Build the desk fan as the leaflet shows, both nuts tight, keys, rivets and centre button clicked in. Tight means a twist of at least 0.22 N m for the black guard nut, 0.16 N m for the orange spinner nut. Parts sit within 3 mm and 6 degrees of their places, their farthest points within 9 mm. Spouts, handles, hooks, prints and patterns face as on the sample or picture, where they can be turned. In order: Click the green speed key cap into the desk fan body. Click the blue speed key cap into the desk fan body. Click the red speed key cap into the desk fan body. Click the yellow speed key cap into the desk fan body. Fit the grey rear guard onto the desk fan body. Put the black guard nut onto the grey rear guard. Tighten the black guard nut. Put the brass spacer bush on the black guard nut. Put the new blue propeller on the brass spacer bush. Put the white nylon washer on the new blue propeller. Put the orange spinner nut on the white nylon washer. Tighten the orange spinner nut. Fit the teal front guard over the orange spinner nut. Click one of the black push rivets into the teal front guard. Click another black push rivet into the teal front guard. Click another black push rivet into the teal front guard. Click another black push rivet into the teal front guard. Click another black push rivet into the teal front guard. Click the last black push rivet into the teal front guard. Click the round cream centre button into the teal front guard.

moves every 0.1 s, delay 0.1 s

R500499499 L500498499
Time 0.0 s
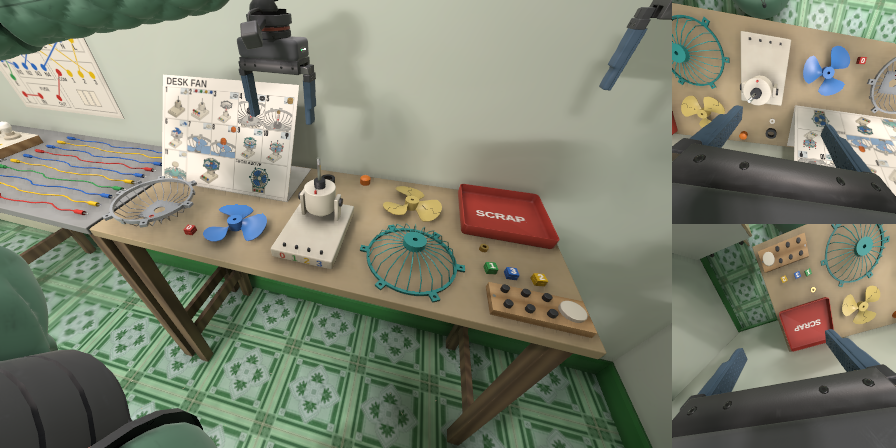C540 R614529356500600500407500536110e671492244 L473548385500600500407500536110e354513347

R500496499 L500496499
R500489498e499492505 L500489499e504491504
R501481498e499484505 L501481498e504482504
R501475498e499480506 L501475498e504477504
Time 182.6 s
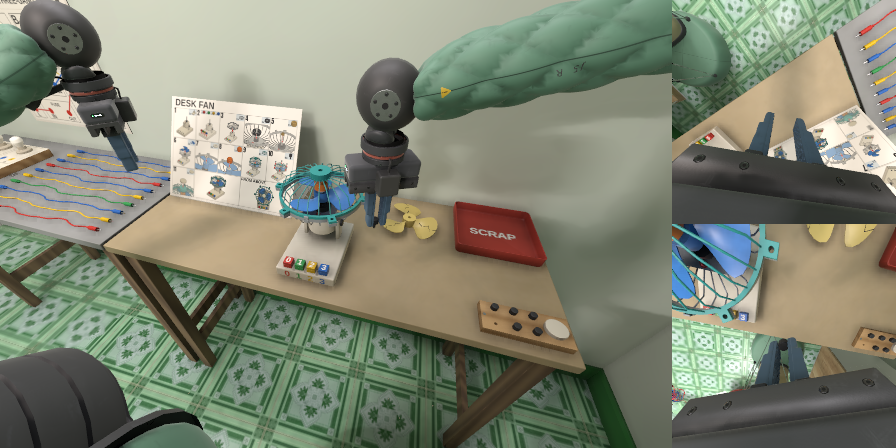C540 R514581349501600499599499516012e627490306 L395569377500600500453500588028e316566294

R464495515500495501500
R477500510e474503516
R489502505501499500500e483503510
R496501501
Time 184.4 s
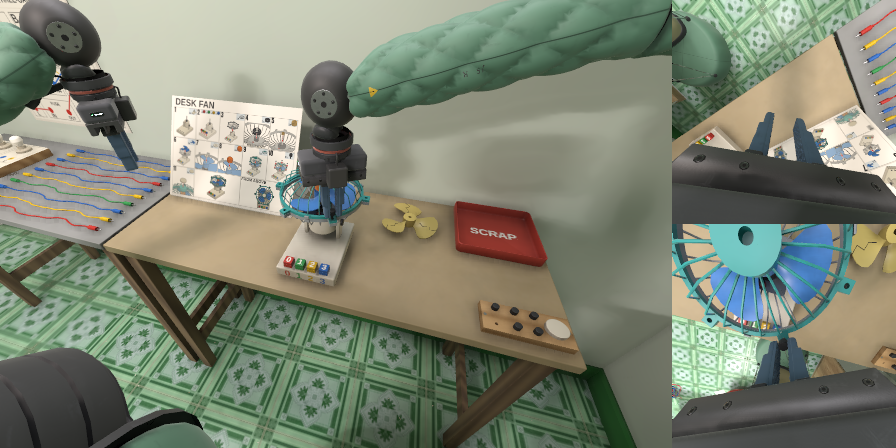C540 R497585356500600500597500524012e612493317 L395569377500600500453500588028e316566295

R500501499
hold
hold
R501503498
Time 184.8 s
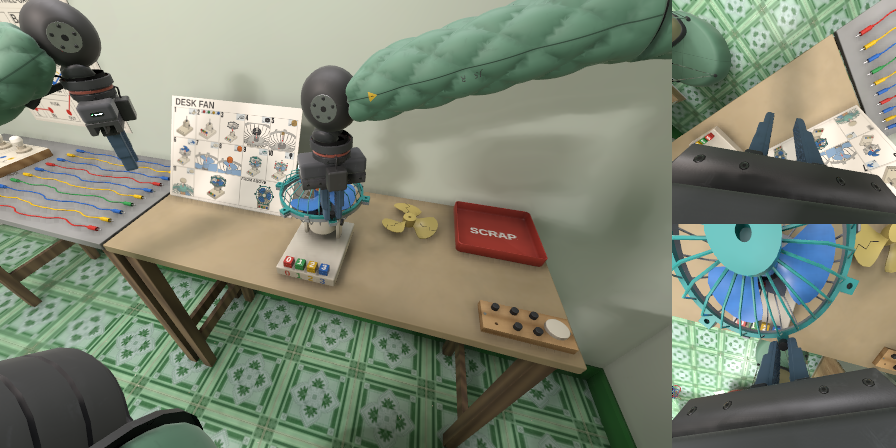C540 R497586356500600500597500524012e612494318 L395569377500600500453500588028e316566295

R501507498
R500508499
R500509499
R500510499
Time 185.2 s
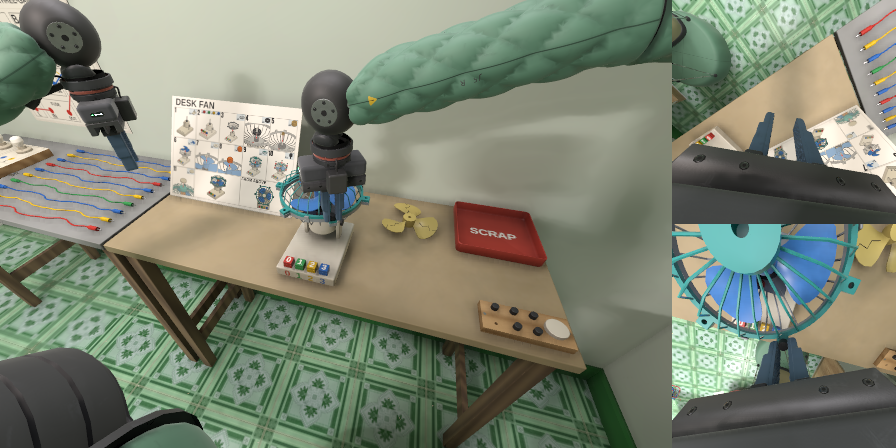C540 R497587357500600500597500524012e612494318 L395568377500600500453500588028e316566295

hold
hold
hold
R500504499
R500500499500500500510
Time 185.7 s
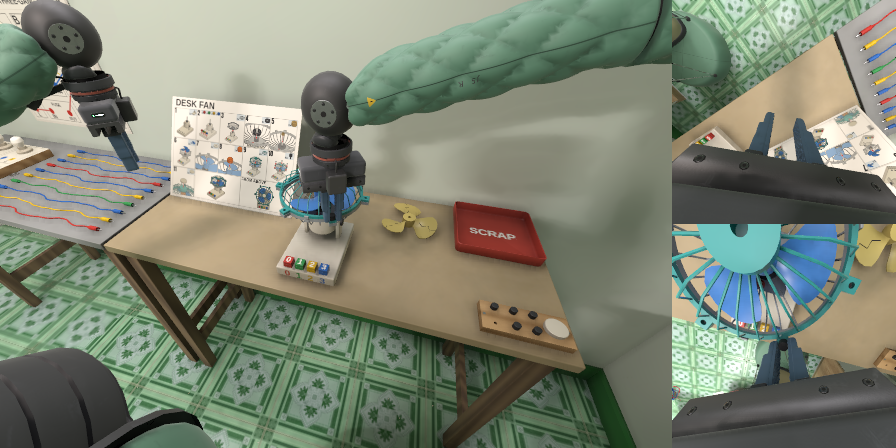C540 R497588357500600500597500524012e611495319 L395569377500600500453500588028e316566295

R500499499500500501509
hold
hold
R501496497
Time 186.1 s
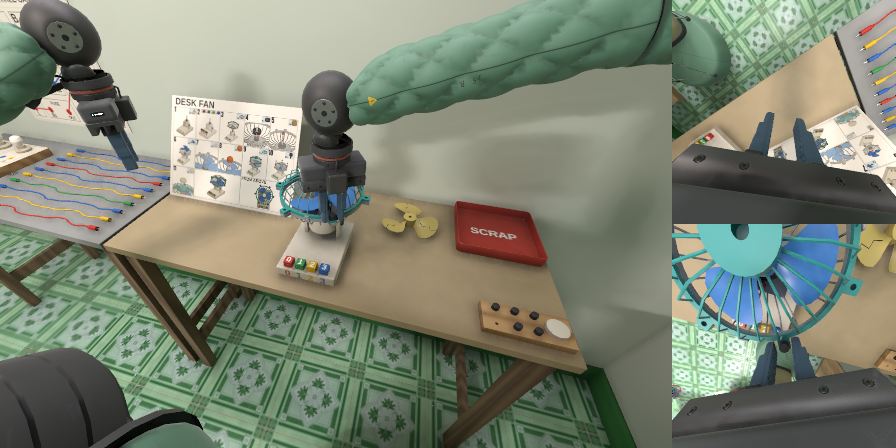C540 R497588356500600500597500524021e612495318 L395569377500600500453500588028e316566294

R503490497
R508483496
R522484492e515494489
R537491488500501500500
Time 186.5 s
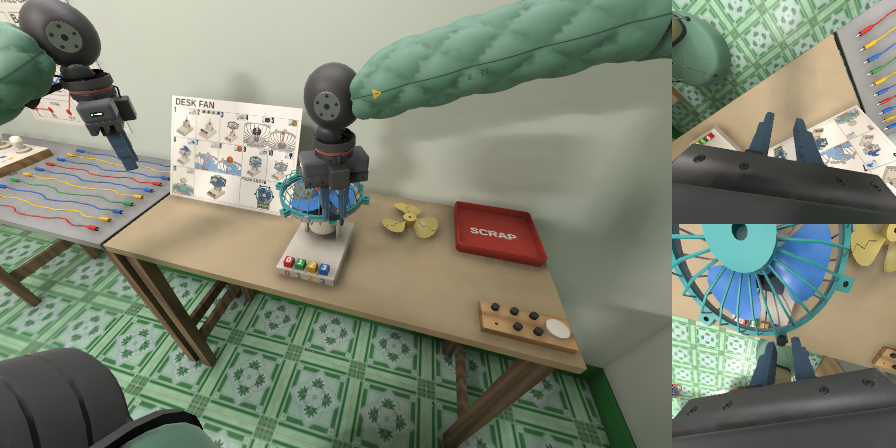C540 R499584356500600500597500524021e614493316 L395569377500600500453500588028e316566294

R550500483500502500500
R556509480
R560514480500502499500e546511471
R559518480e544512469
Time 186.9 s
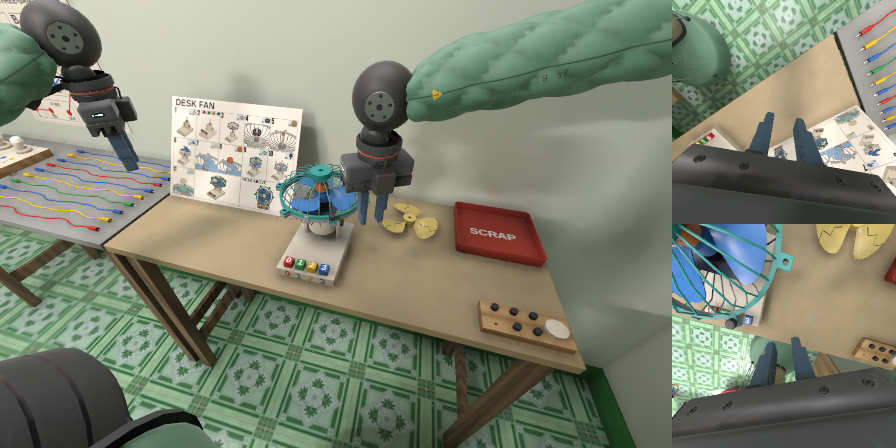C540 R518584349499600500598500522021e632494305 L396569377500600500453500588028e316566295

R556519480500502500500e543516468
R557521480500502500500e544519466
R558523480500502500500e542521464
R557525480e539522463
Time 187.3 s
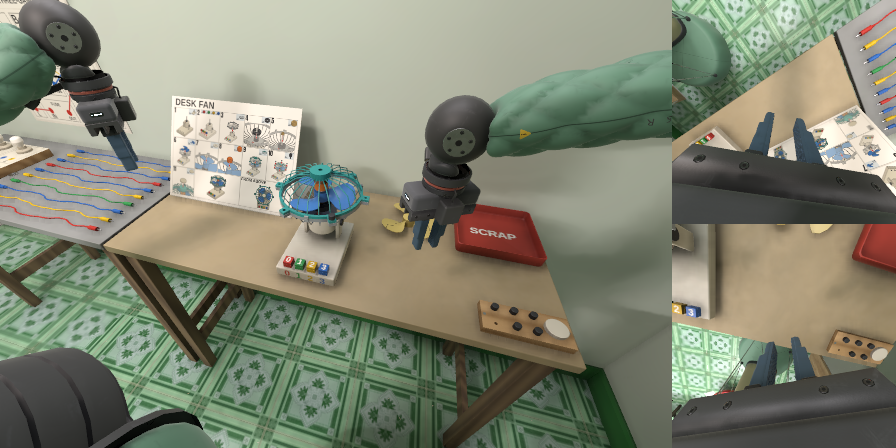C540 R544593341500600500598500519021e653499289 L395569377500600500453500588028e315566295

R555526481499502499500e535524464
R552526482e532524464
R544526484500501500500e526523468
R535523488501501500500e520519475
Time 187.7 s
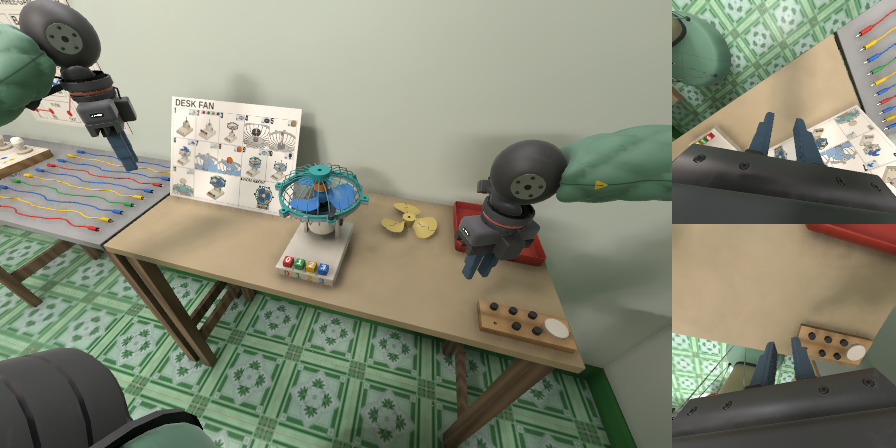C540 R568605333500600499599500517021e669509270 L395569377500600500453500588028e315566295

R522517492500501499500
R512512495
R505505498
hold
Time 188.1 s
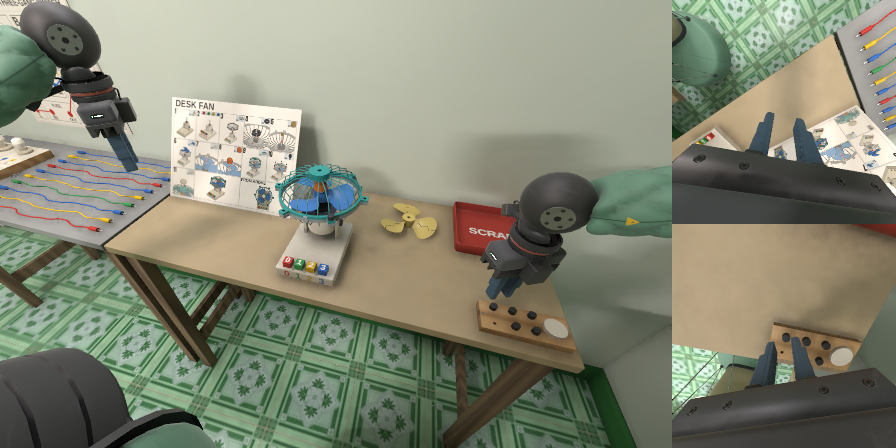C540 R578614330500600500599500515021e675516262 L395569377500600500453500588028e315566295

hold
hold
hold
hold
R500503498
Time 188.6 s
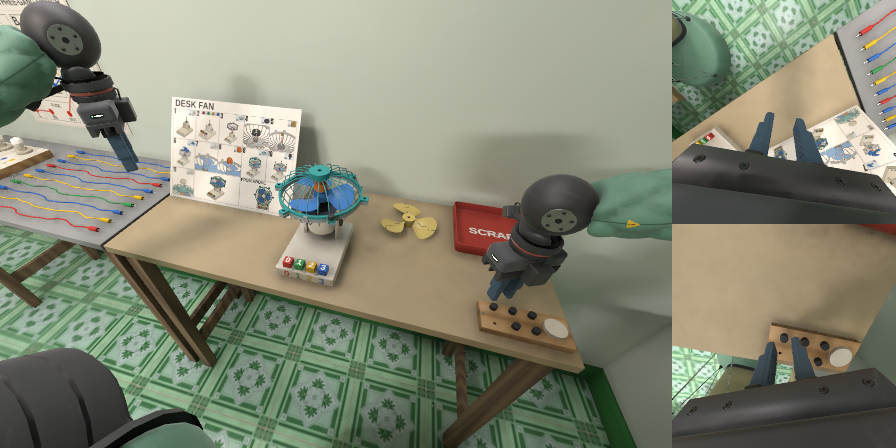C540 R579614329500600499599500515021e676516262 L395569377500600500453500588028e315566295

R500508498
R501511498
R501513498
R501512498
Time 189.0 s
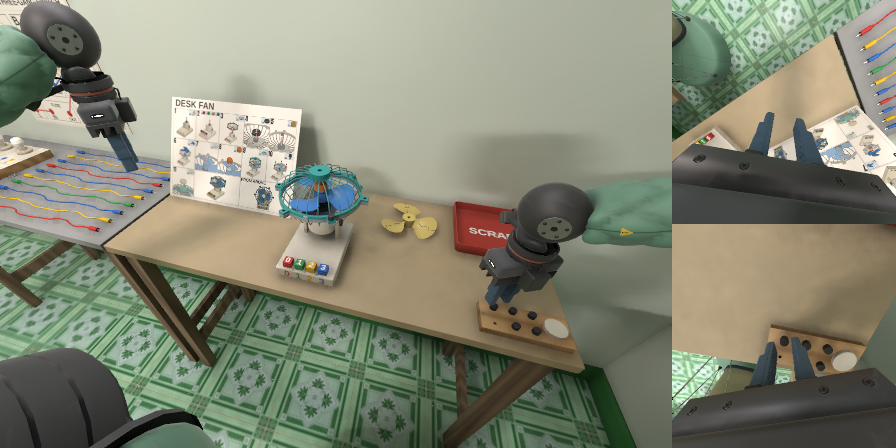C540 R579618329500600499599500515021e676518263 L395569377500600500453500588028e315566295

R500510498
R500507499
R500503499
R501501499
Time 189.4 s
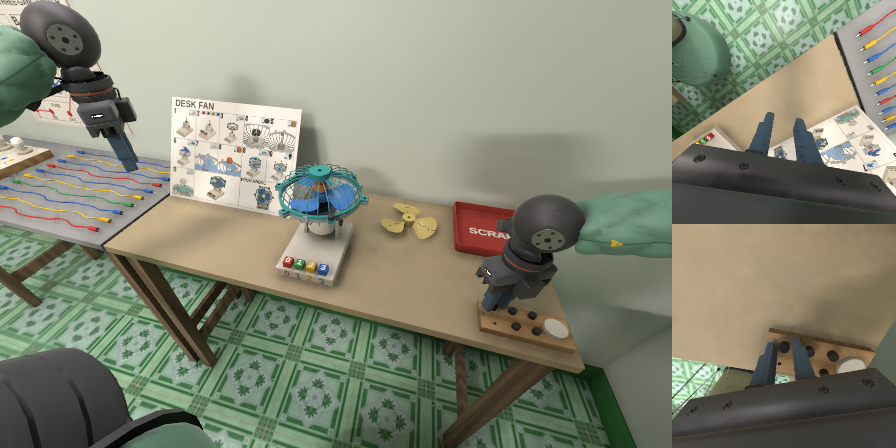C540 R579623329500600499599500515021e676521264 L395569377500600500453500588028e315566295

hold
hold
R500498499500500500479
hold
hold
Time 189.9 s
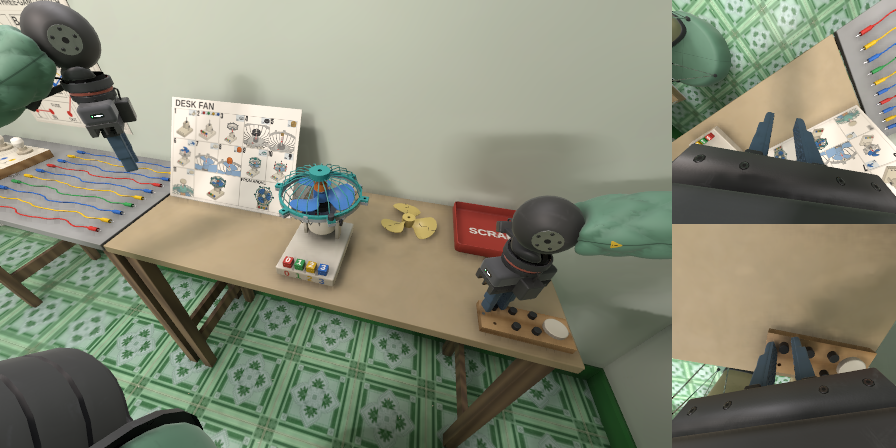C540 R579623329500600499599500515021e676521264 L395569377500600500453500588028e315566295

hold
hold
hold
R501489499e499493499
R500478500e498488497
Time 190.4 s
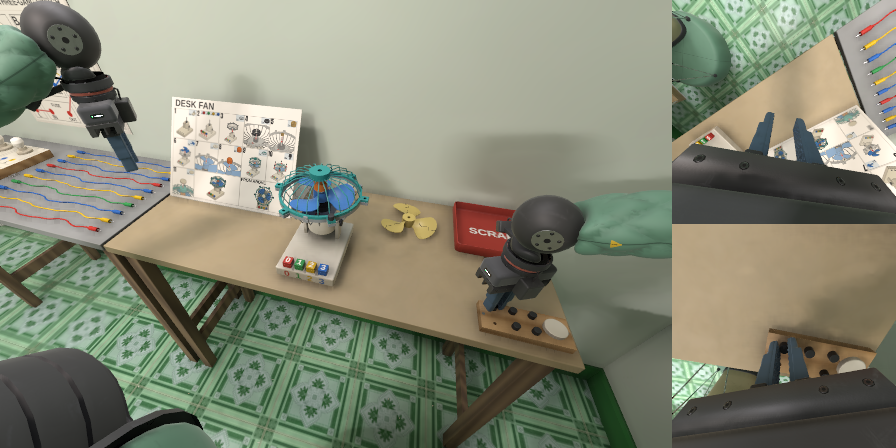C540 R579623329500600499599500515012e676521264 L395569377500600500453500588028e315566295

R495469503e496485500
R488464508e490480508
R478461518500499500500e482478521
R468462527e474478534
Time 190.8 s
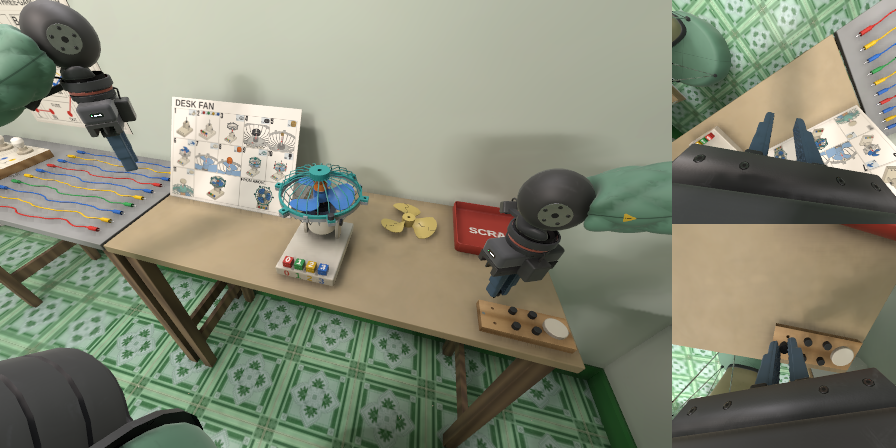C540 R576610331500600500599500515012e674513264 L395569377500600500453500588028e315566295

R461465531500499500500e469479541
R459466533e465480542
R459469534501499501500e463483541
R458471534501499501500e463486540
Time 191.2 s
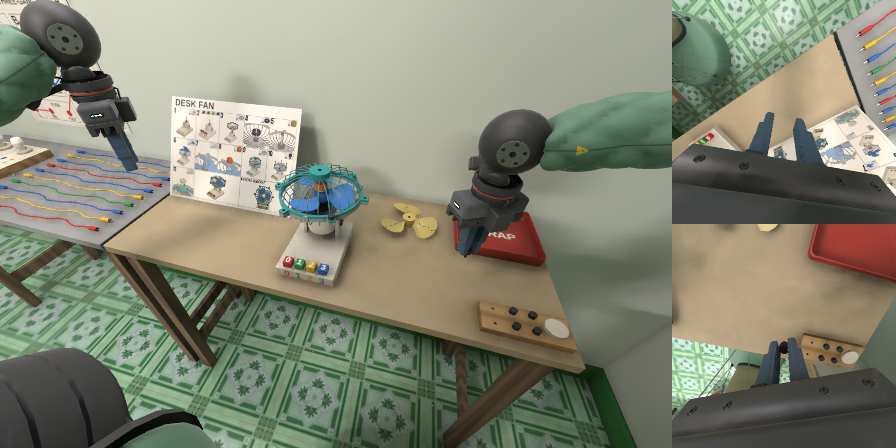C540 R560595344501600499599499517012e661503279 L395569377500600500453500588028e315566295

R457472535e459488541
R457474535500499500500e458491540
R455475536500498500500e457493539
R456478535e456495537
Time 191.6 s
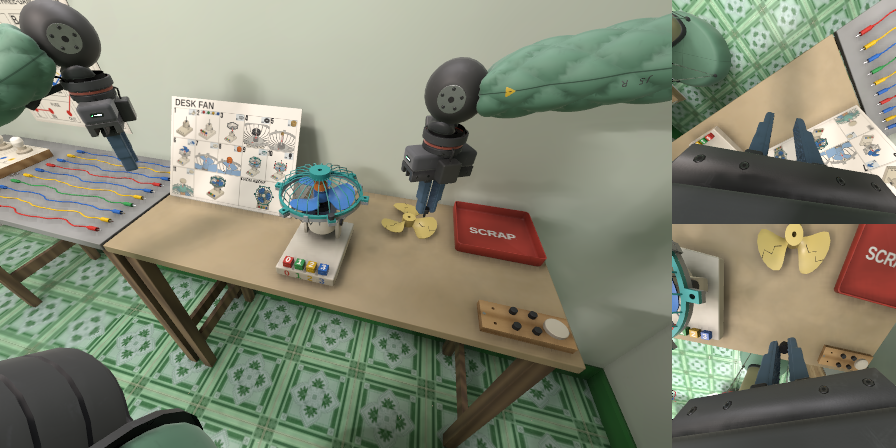C540 R541582361500600499598500518012e644496295 L395569377500600500453500588028e315566295

R457480536501499500500e454497535
R455480537e451499535
R455482537501498501500e451503534
R454484537e448504533
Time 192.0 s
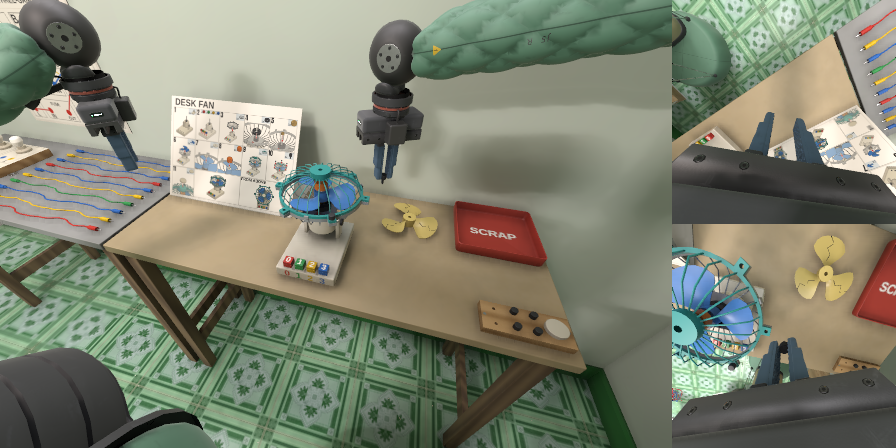C540 R521574377501600499598500520012e625493310 L395569377500600500453500588028e315566294

R454489538501499500500e445507532
R455492537501499500500e444510531
R454499537e443515530
R458508535501499500500
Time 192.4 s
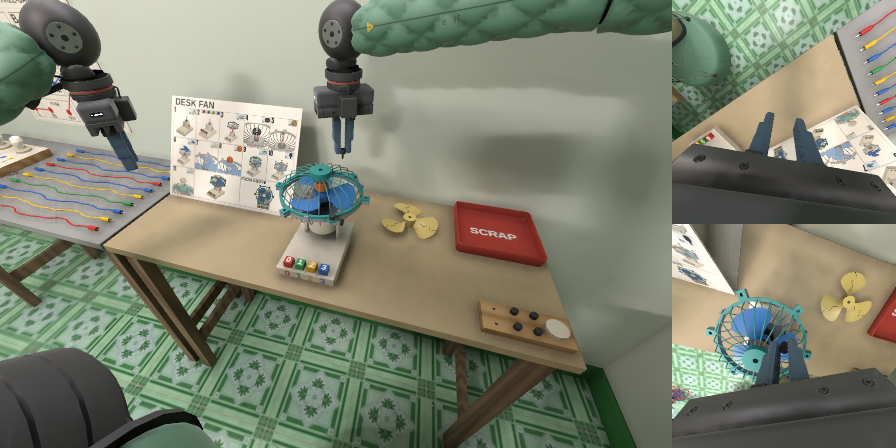C540 R500569395500600499597500523012e603495322 L395569377500600500453500588028e316566294

R468518527
R479524518501499500500
R491521508
R498513501
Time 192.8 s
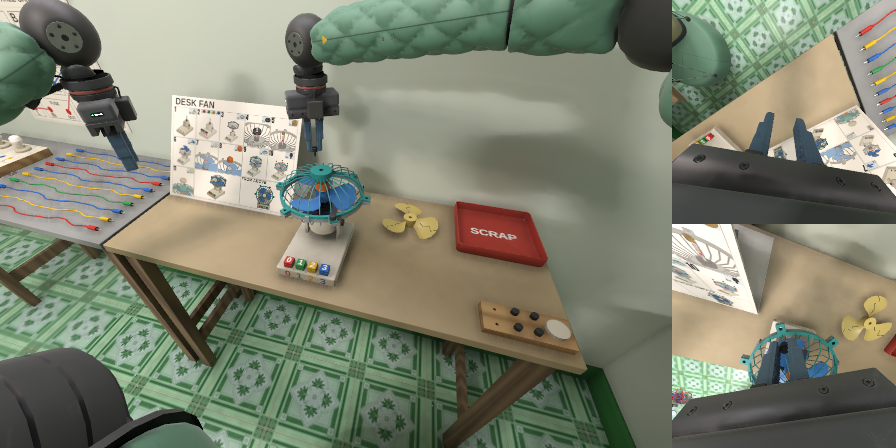C541 R486576407501600499597500524012e586502331 L396569376500600500453500588028e316566294

R501506499
R501501499
R500499499
hold
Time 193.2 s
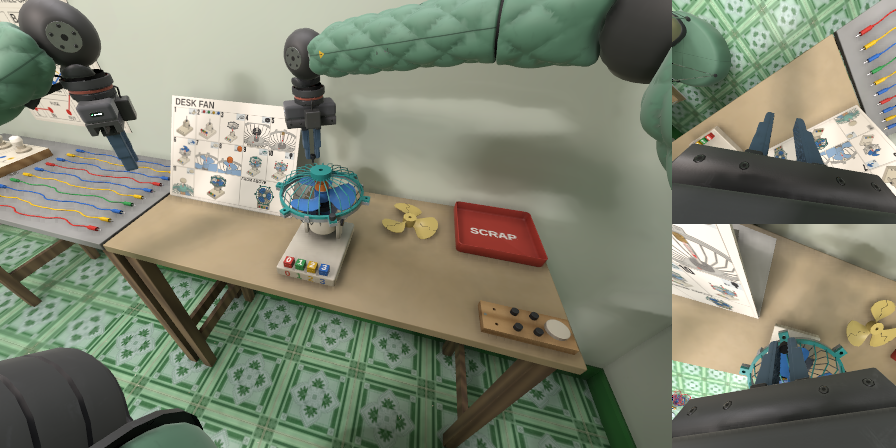C541 R485580408500600500597500524012e585504332 L396569376500600500453500588028e316566294

hold
hold
hold
hold
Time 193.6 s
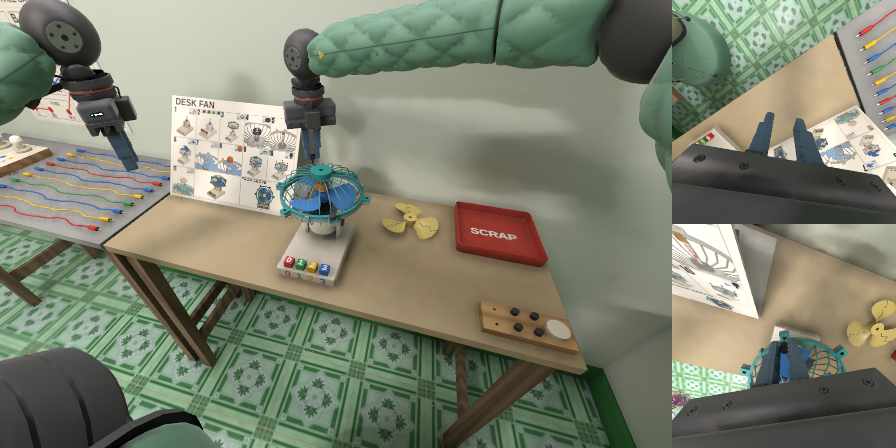C541 R485580408500600500597500524012e585504332 L396569376500600500453500588028e316566294

hold
R501502498
R501506498
R501507498
R501506498
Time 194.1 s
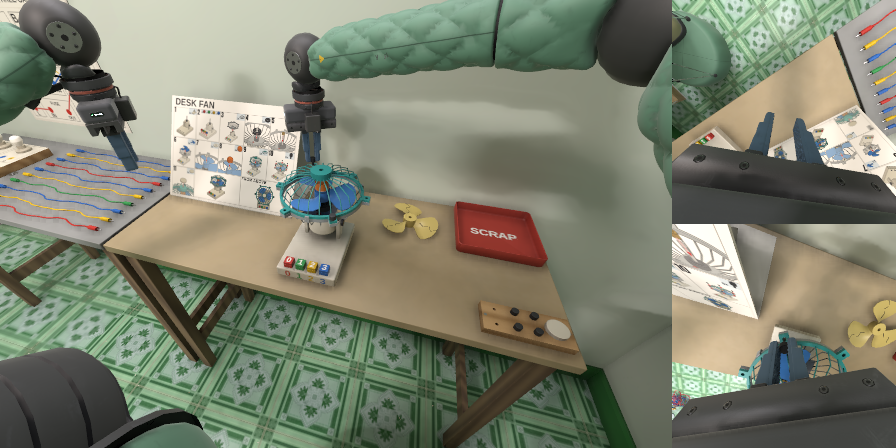C541 R485582408500600500597500524012e585505332 L396569376500600500453500588028e316566294

R501505498
R501504499
R501504499
R500503499
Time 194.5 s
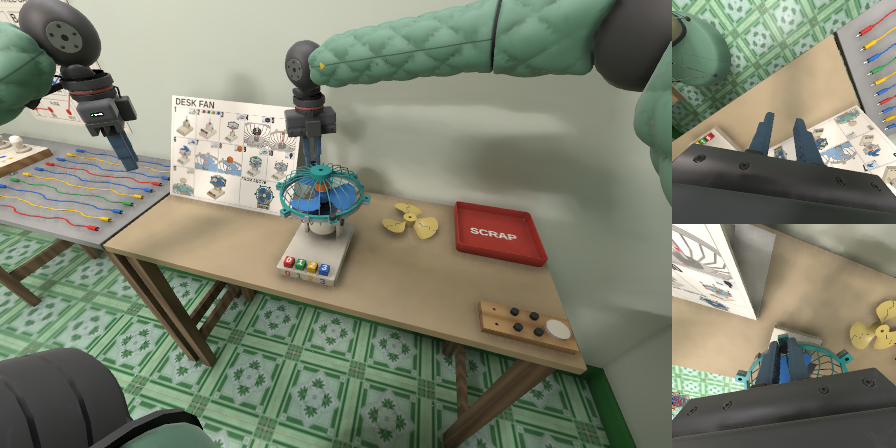C541 R485585408500600500597500524012e585506333 L396569376500600500453500588028e316566294

hold
hold
hold
R501503498
R501507498
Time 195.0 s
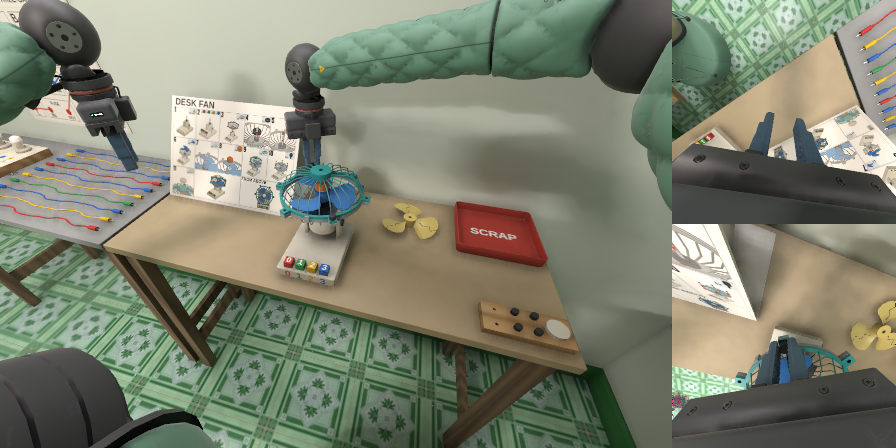C541 R485586408500600500597500524012e585507333 L396569376500600500453500588028e316566294

R501508499
R501508499
R501509499
hold
